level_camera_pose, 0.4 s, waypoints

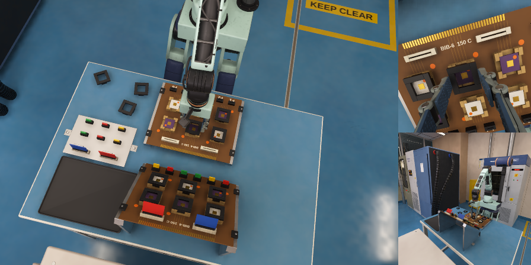R 54 991 461, 0 100 0, -97 0 23, 51. Base. Camera 1918, 7 91 40, 100 -7 0
R514748365500600500403500523051 B500500500

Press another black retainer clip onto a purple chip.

R514749365500600500402500522042
